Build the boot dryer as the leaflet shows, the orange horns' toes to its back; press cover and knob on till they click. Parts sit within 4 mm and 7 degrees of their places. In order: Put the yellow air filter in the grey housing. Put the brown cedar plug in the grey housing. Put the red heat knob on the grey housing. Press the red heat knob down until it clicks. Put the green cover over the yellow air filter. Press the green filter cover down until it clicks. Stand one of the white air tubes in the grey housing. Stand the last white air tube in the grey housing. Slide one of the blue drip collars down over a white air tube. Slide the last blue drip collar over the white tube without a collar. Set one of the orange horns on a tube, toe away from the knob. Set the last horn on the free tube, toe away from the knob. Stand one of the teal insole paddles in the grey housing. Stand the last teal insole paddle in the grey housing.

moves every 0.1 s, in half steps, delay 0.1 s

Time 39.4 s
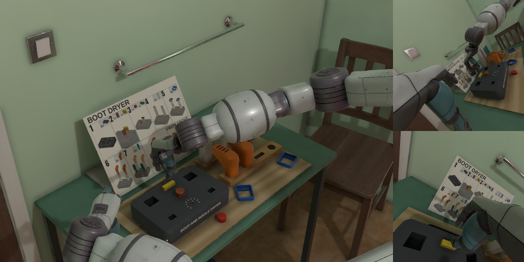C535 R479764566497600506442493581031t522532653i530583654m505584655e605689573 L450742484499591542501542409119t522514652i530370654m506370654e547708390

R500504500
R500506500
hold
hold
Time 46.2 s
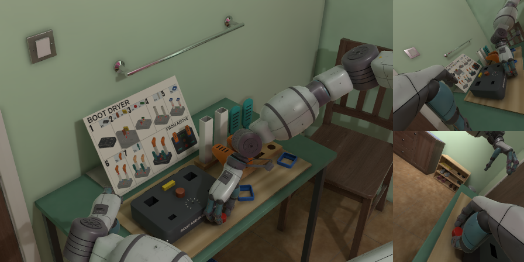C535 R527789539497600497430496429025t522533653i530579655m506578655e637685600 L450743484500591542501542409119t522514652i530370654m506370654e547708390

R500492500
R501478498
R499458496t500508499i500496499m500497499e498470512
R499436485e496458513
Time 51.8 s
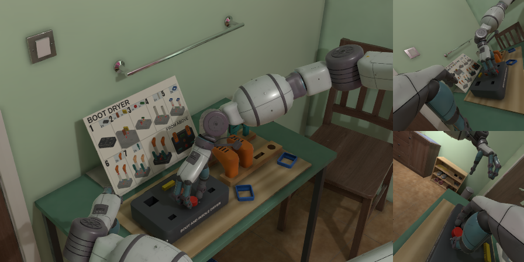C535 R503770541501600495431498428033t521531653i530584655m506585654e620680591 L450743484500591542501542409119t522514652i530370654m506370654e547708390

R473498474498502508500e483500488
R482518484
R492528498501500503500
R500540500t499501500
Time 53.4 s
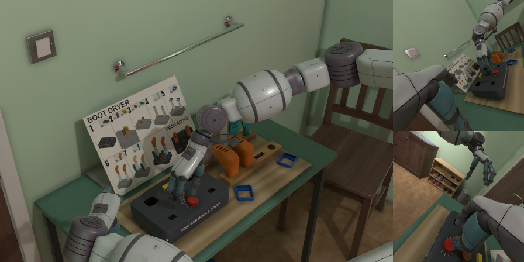C535 R499764536497600495430494429033t521531653i530584655m506585654e618678591 L451742484499591542501542409119t522514652i530370654m506370654e547708390

hold
hold
R503502499
hold
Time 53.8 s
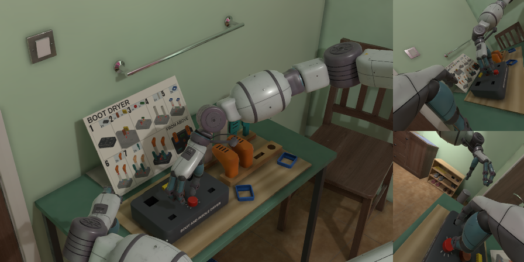C535 R498764537497600495430494429033t521531653i530584655m506585654e618678591 L450742484499591542501542409119t522514652i530370654m506370654e547708390

hold
R500504500
hold
R503504499
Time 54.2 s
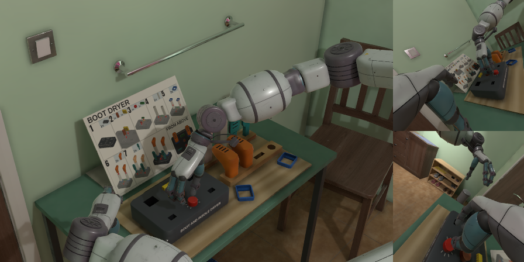C535 R498764537497600495430494429033t521531653i530584655m506585654e618678591 L450742484499591542501542409119t522514652i530370654m506370654e547708390

Re499494502
hold
Ri500501500
Rt500495501i499507502m500496497
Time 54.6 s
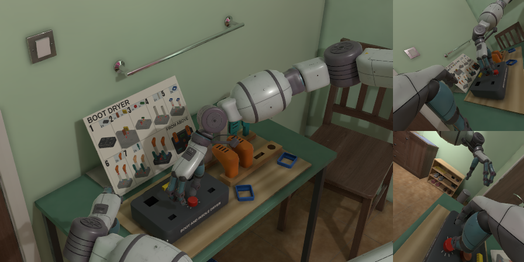C535 R498764537496600495430494429033t521531653i530584655m506585654e618677591 L450743484500591542501542409119t522514652i530370654m506370654e547708390

R500502500t500482502i497521503m501480483
Rt500467501i494534500m502471462
Rt500463498i493535496m502478450
Rt500473496i494523495m502491460
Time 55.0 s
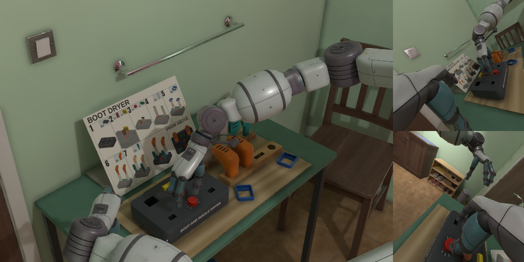C535 R498764537497600495430494429051t521514656i527606657m507564635e618677591 L450743484500591542501542409119t522514652i530370654m506370654e547708390

Ri497511497m501498482
Rm500499493
Rm500500496
hold
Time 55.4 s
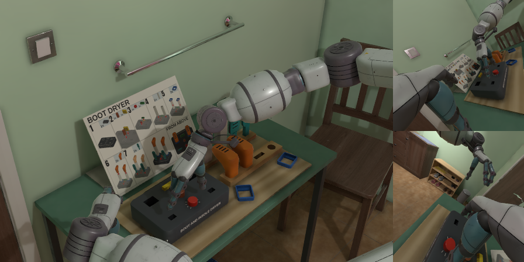C535 R498764537497600495430494429084t521487652i521630653m509554596e618677591 L450743484500591542501542409119t522514652i530370654m506370654e547708390

hold
hold
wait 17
R507496511501500503500t500507502i500498501
R515490524503500505500t500511502i500495502
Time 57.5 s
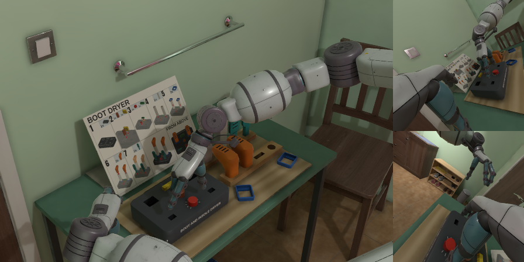C535 R498765537497600495430494429085t521487652i521630653m509554593e618677591 L450743484500591542501542409119t522514652i530370654m506370654e547708390

R528480543506498508500t500513501i500492502
R538474558510498509500t500512500i500490501e551474544
R544468571511498512500t500510500i500491500e562466549
R550464579513498513500t500509500i500492499e573468553
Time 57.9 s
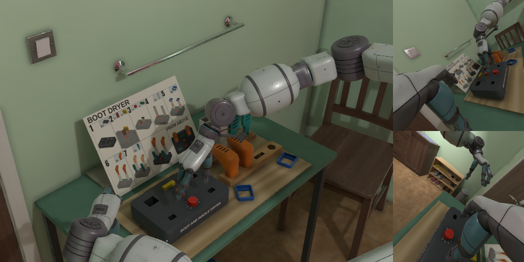C535 R504761545491600499431494428065t521501653i522620656m509554593e626674598 L450743484500591542501542409119t522514652i530370654m506370654e547708390

R553464582512498514500i500492499e580472551
R555466583512496514500t500505500i500491500e582474545
R553462584514496515500i500496500e581472541
R553466584515498513500t500503500i500495500
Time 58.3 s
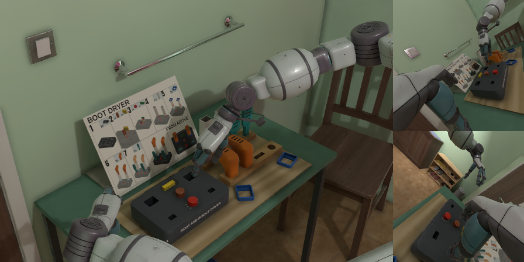C535 R515753563480598509433493426051t521510653i522608655m509554593e643667609 L450743484500591542501542409119t522514652i530370654m506370654e547708390

R553468582513498513500t500503500i500495500
R553462584513498513500t501517499i501481499m500500497
R553464584513498513500t500501500i500499500m500500501e583478523
R553468582515498513500m500500501e582478520
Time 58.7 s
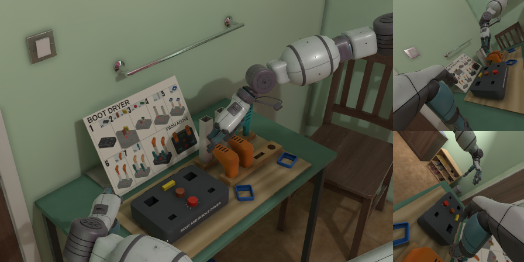C535 R526744582469593518435494424039t521517653i522599655m509555592e662663616 L450743484500591542501542409119t522514652i530370654m506370654e547708390

R553466582514498515500e583482516
R554468585512496514500e582486512
R552462586512496514500
R553464584515498513500
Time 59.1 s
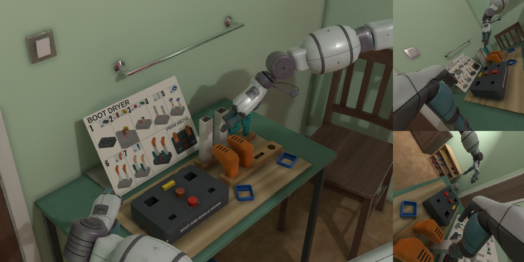C535 R537737600459587527438494422044t521514653i522602655m509554593e680659620 L450743484500591542501542409119t522514652i530370654m506370654e547708390

R553470582515498513500t500499500
R551466582512498514500
R553468584512498514500
R551480584514498515500e564486496
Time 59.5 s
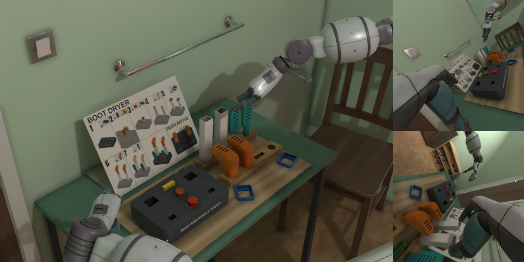C535 R548729619449579534440496420044t522513653i522602655m509554593e697657620 L450743484500591542501542409119t522514652i530370654m506370654e547708390

R540522565511498512500e539500496
R526566544508498507500
R512596523
R502604507
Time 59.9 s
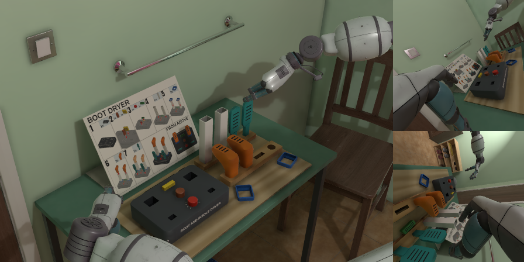C535 R557732633442571539441497419045t521513653i522603655m509554593e706658619 L451743484500591542501542409119t522514652i530370654m506370654e547708390

R498608499
R501608498e477552493
R501606498e478554491
R500602500e479560487
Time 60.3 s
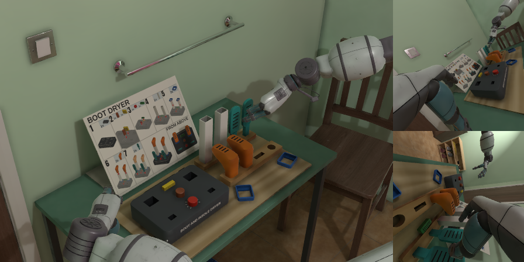C535 R557755634442571540442498419045t521513653i522603655m509554593e702669618 L450743484500591542501542409119t522514652i530370654m506370654e547708390

R501594498500502500500e482562484
R500578500
R502558501
R503540499
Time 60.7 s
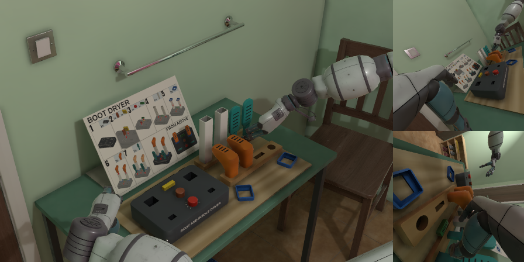C535 R557775634442571540441497419045t521513653i522603655m509554593e698682615 L450742484499591542501542409119t522514652i530370654m506370654e547708390

R501516498
R500504500
hold
hold
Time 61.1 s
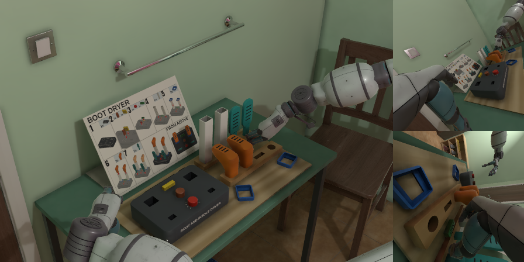C535 R557780634442571540441498419045t521513653i522603655m509554593e697686613 L450743484500591542501542409119t522514652i530370654m506370654e547708390

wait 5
R498498499
hold
hold
hold
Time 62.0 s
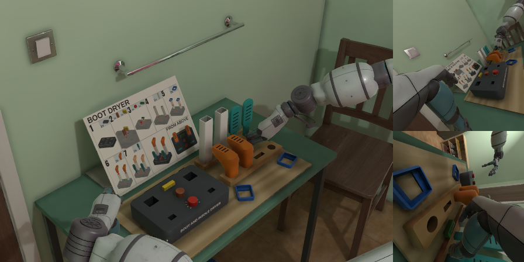C535 R557780634442571540441498419045t521513653i522603655m509554593e697685614 L450743484500591542501542409119t522514652i530370654m506370654e547708390

R494506498
R489512496
R482520492500498500500
R480522489
R483524493
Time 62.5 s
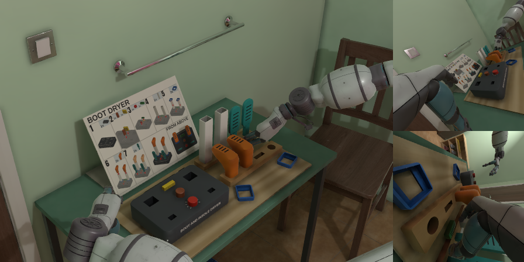C535 R554783633442571540442498419045t521513653i522603655m509554593e693689612 L450743484500591542501542409119t522514652i530370654m506370654e547708390

R489522494
R493520496
R494516498
R496510499
